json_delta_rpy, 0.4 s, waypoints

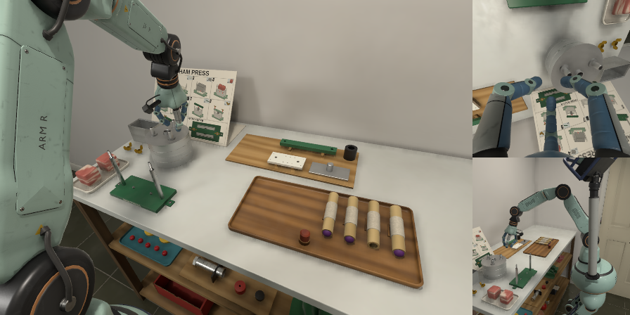R 522 221 193, 16 24 -96, 56 77 29, 36, tips 0 -26 147, 22 13 147, -23 13 147. Base. Camera -19 -316 553, 70 42 -58, 45 -89 -9

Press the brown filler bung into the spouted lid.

{"arm": {"position": {"x": -28.2, "y": -97.1, "z": 1.6}, "rotation": {"roll": -2.1, "pitch": 1.9, "yaw": -1.9}, "thumb": {"thumb_x": 0.0, "thumb_y": 0.0, "thumb_z": 0.1}, "index": {"index_x": -0.1, "index_y": -0.1, "index_z": 0.0}, "middle": {"middle_x": 0.1, "middle_y": -0.1, "middle_z": 0.0}}, "base": {"forward": -0.1, "left": 0.0, "turn_left": 0.0}}
